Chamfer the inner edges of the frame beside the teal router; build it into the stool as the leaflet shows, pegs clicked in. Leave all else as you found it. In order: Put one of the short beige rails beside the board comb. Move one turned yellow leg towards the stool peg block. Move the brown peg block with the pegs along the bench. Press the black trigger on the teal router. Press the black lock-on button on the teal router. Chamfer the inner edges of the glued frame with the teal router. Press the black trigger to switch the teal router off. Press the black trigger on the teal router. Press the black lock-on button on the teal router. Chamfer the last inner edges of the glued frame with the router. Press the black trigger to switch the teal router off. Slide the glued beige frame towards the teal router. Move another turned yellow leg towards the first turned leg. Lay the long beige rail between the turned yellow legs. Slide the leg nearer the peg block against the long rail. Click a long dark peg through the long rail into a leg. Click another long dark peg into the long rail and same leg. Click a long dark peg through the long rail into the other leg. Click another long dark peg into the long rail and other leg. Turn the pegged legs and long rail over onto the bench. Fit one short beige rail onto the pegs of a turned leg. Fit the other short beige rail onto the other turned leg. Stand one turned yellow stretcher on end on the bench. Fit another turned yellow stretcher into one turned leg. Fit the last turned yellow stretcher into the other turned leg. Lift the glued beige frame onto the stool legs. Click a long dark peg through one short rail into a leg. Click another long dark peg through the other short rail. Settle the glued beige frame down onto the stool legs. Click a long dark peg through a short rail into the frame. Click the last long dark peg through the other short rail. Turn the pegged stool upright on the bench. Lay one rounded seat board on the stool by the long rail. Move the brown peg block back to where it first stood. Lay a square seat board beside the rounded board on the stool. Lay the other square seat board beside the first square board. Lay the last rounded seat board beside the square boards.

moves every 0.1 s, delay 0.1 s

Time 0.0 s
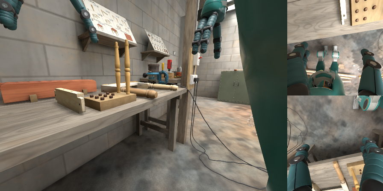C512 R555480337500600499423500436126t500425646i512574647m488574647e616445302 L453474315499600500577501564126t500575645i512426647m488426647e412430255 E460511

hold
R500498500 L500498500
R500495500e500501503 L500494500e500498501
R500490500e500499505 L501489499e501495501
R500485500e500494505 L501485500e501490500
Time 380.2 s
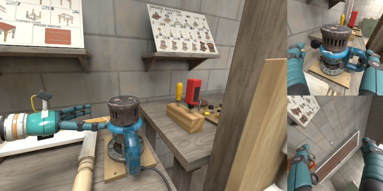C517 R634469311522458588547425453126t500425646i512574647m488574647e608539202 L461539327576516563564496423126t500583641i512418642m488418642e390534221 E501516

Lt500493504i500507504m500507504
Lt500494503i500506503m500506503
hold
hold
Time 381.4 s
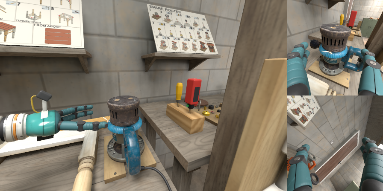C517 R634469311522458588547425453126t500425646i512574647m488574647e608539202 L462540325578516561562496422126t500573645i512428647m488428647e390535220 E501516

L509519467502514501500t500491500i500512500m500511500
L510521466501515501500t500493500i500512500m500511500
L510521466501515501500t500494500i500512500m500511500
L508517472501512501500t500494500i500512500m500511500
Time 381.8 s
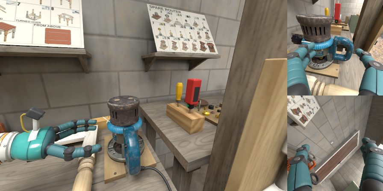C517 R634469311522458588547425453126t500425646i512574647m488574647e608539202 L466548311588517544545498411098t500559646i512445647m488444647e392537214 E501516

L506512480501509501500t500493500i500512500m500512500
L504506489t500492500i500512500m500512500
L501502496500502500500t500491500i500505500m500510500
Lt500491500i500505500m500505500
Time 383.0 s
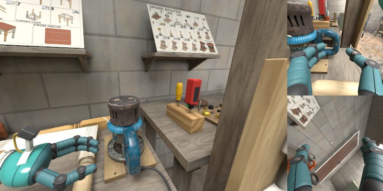C517 R634469311522458588547425453126t500425646i512574647m488574647e608539202 L469554302593517532532500405051t500536645i512467646m488467647e393538212 E501516

Lt500501500
hold
hold
hold
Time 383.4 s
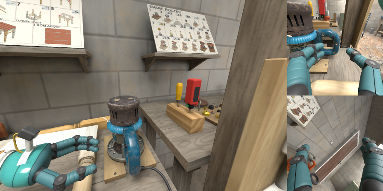C517 R634469311522458588547425453126t500425646i512574647m488574647e608539202 L469554302593517532532500405055t500537646i512464646m488464647e393538212 E501516

hold
hold
hold
hold
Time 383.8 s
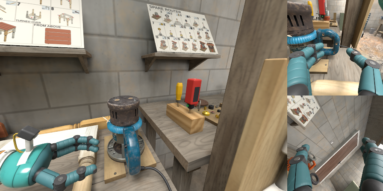C517 R634469311522458588547425453126t500425646i512574647m488574647e608539202 L469554302593517532532500405056t500537646i512464646m488464647e393538212 E501516

hold
hold
hold
hold
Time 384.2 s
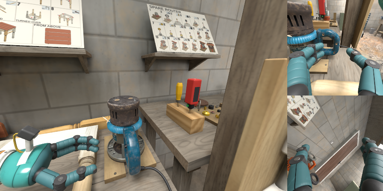C517 R634469311522458588547425453126t500425646i512574647m488574647e608539202 L469554302593517532532500405056t500537646i512464646m488464647e393538212 E501516

hold
hold
hold
L512505504
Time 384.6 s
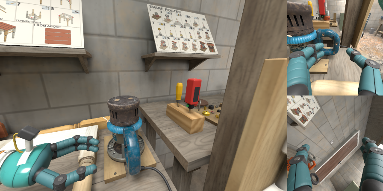C517 R634469311522458588547425453126t500425646i512574647m488574647e608539202 L469554302593517532532500405056t500537646i512464646m488464647e393538212 E501516

L524511508500499501500
L531513510
L533513510499499501500
L528510509
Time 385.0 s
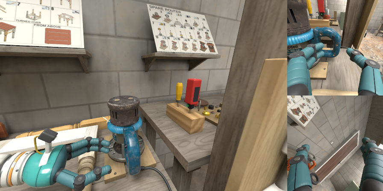C517 R634469311522458588547425453126t500425646i512574647m488574647e608539202 L478558304593518532533500406056t500537646i512464646m488464647e398541215 E501516

L521506507500500501500
L518505506
L517504506e507502511
L515503505
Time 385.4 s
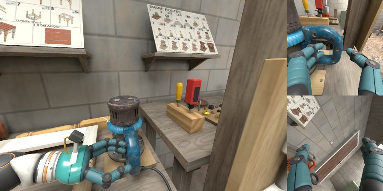C517 R634469311522458588547425453126t500425646i512574647m488574647e608539202 L488561308593519533533500406056t500537646i512464646m488464647e404544221 E501516

L510502504
L505501502
hold
hold
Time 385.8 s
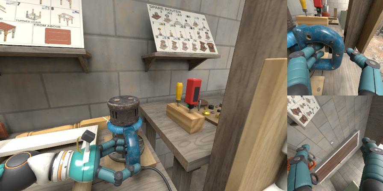C517 R634469311522458588547425453126t500425646i512574647m488574647e608539202 L493562310593519533533500406055t500537646i512464646m488464647e406544224 E501516

hold
hold
L500500500
hold
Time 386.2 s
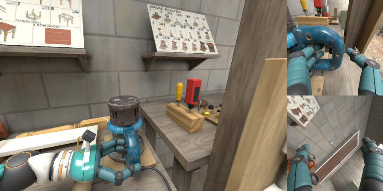C517 R634469311522458588547425453126t500425646i512574647m488574647e608539202 L493562310593519533533500406055t500537646i512465646m488464647e406544224 E501516

hold
Lt500499500i500500501m500501500
Lt500491500i500509500m500509500
Lt500488500i500512500m500512500
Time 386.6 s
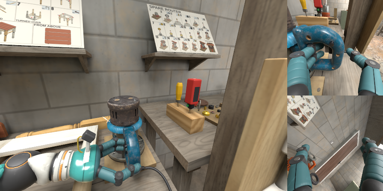C517 R634469311522458588547425453126t500425646i512574647m488574647e608539202 L493562310593519533533500406055t500537646i512465647m488464647e406544224 E501516

Lt500488500i500513500m500512500
Lt500488500i500512500m500512500
Lt500496498i500501499m500501499
Lt500486495i500508497m500507497
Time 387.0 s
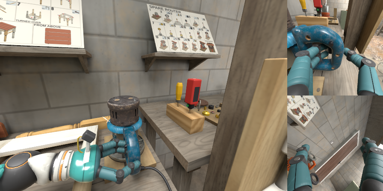C517 R634469311522458588547425453126t500425646i512574647m488574647e608539202 L493562309593519533533500406033t500527646i512476647m488477647e406544224 E501516

Lt500475489i500517493m500514494
Lt500470486i500522491m500519492
Lt500472487m500515494
Lt500470487i500522492m500517494
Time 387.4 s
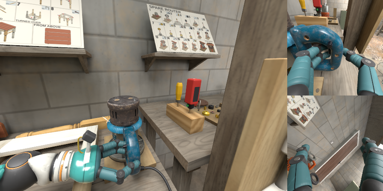C517 R634469311522458588547425453126t500425646i512574647m488574647e608539202 L494562309593519532533500406027t500524645i512478646m488482645e406544224 E501516

hold
hold
hold
hold
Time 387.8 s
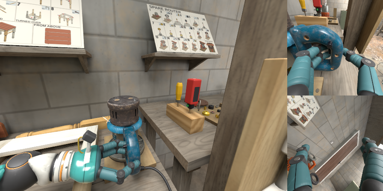C517 R634469311522458588547425453126t500425646i512574647m488574647e608539202 L494562309593519532533500406026t500524645i512478646m488482645e406544224 E501516

hold
Lt500478492i500516495m500512496
Lt500493498i500505499m500504499
Lt500501500i500499500m500499500
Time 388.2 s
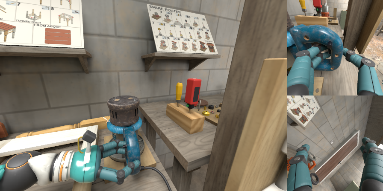C517 R634469311522458588547425453126t500425646i512574647m488574647e608539202 L494562309593519532533500406027t500524645i512478646m488482645e406544224 E501516

Lt500502500i500498500m500498500
Lt500502500i500498500m500497500
Lt500502499i500498499m500496499
Lt500509499i500490499m500486500
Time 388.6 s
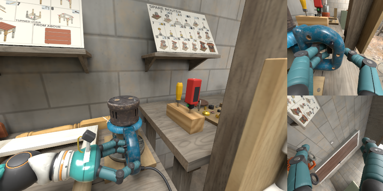C517 R634469311522458588547425453126t500425646i512574647m488574647e608539202 L493562310593519533533500406036t500529646i512473647m488478645e406544224 E501516

Lt500510500i500489500m500483501
Lt500506500m500485501
Li500497501m500495501
Lt500499500
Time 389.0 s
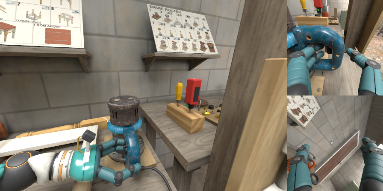C517 R634469311522458588547425453126t500425646i512574647m488574647e608539202 L493562310593519533533500406057t500538645i512465646m488463646e406544224 E501516

Lm500501500
Lm500501500
hold
hold
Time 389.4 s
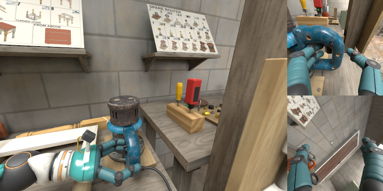C517 R634469311522458588547425453126t500425646i512574647m488574647e608539202 L493562310593519533533500406056t500537645i512464647m488463646e406544224 E501516

hold
hold
hold
hold
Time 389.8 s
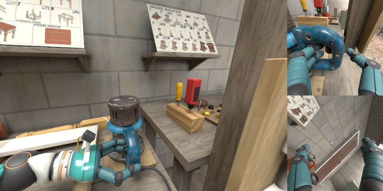C517 R634469311522458588547425453126t500425646i512574647m488574647e608539202 L493562310593519533533500406056t500537645i512464647m488464646e406544224 E501516

L493498497
L484497495
L477495492
L474494490
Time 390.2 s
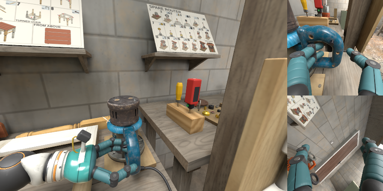C517 R634469311522458588547425453126t500425646i512574647m488574647e608539202 L490561309592519533534500406056t500537645i512464647m488464646e404544222 E501516

L473492490
L473490490
L473488490
L475487490
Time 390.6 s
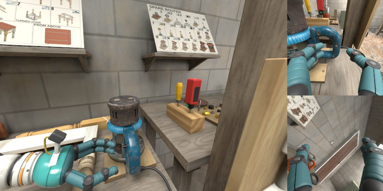C517 R634469311522458588547425453126t500425646i512574647m488574647e608539202 L478558304592519533534500406056t500537645i512464647m488464646e397540215 E501516

L480489493
L484492495
L492495497
hold
